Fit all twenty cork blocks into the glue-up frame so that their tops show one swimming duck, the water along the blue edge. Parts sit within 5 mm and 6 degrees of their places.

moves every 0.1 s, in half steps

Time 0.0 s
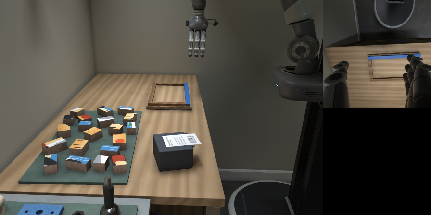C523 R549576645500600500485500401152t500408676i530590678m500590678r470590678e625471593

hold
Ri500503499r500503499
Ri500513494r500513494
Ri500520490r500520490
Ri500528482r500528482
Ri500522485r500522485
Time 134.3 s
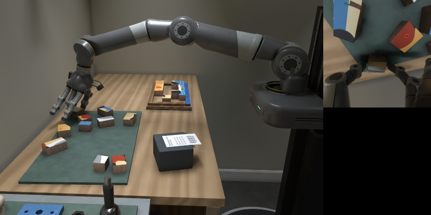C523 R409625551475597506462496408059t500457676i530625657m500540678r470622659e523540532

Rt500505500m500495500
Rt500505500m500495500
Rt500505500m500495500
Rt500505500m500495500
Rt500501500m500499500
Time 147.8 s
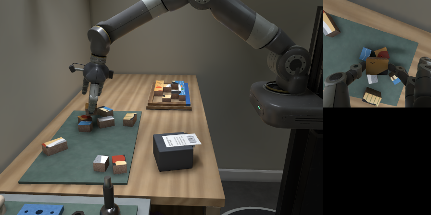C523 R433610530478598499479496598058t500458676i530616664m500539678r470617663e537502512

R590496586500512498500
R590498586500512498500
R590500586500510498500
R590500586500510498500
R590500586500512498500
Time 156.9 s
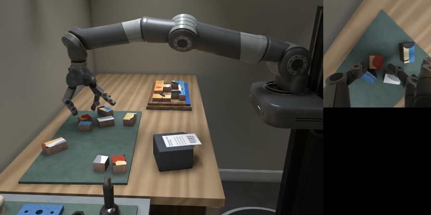C523 R422616531498599510582495558056t500459676i530622659m500538678r470617664e520537506

R500504500
R498516500r500505496
R498528500498500500500r500505496
R498534500r500505496
R500530502r500504497
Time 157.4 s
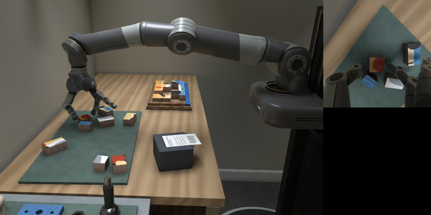C523 R422622531499600509582496558056t500459676i530622659m500538678r470623659e519540507

R500520500
R500512500
R500506500
hold
hold
Rt500502500i500503497m500498500
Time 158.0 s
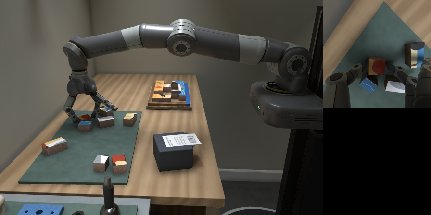C523 R422624531499600509582496558056t500459676i530622659m500538678r470624658e519541507

Rt500505500m500495500
hold
Rt500505500i500503497m500495500
Rt500505500m500495500
Rt500505500m500495500
Rt500505500m500495500
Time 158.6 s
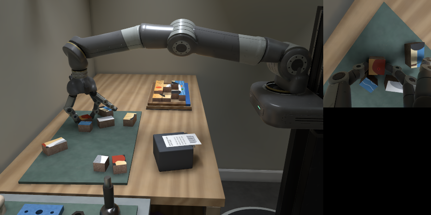C523 R422624531498600509582496558043t500465676i530621660m500531678r470624658e519541507

Rt500502499i500503497m500497499
Ri500501499m500497499r500499501
R500488500r500497502
R500470500i500500499r500497503
R504452504i500501499
R512442511500502500500i500501499r500496503
R527448525500506500500r500497502
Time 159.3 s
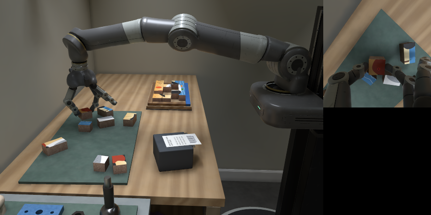C523 R423615532498600509582496557042t500465676i530616664m500531678r470620661e521536506

R544464542498510498500
R561480561498516498500r500498502
R577490578496520498500
R586492584496522496500
R588492586496522496500r500502499
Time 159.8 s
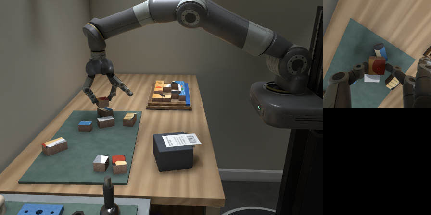C523 R441610549501600507590497544042t500465676i530616664m500531678r470617664e528516507

R588496586498522496500
R588498586498522498500
R586498584496522498500
R586498586496522498500
R586500588496522498500e524472543
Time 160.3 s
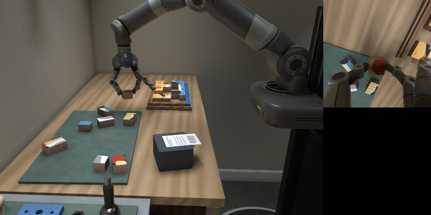C523 R465609573503600503597497524042t500465676i530616664m500531678r470618663e536504515

R588502586496522498500
R588504586496522498500
R586506584496522498500
R579504576498520498500
R569504567498518498500
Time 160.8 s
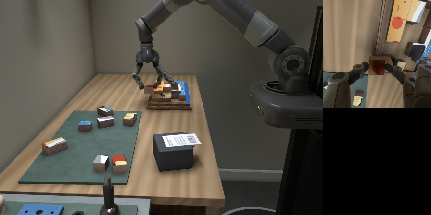C523 R488610596504600498600496504042t500465676i530616664m500531678r470618663e541499527

R552504552498514498500
R538504538498510498500
R525502523500506500500
R513500513
R506498506500502500500
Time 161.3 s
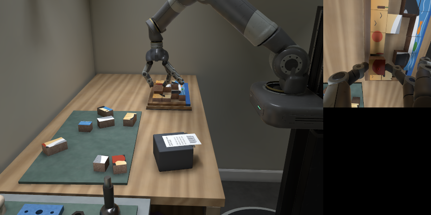C523 R498611605504600497600496496042t500465676i530616664m500531678r470618663e543499532

R502500502
hold
hold
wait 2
R500504500
R502508502
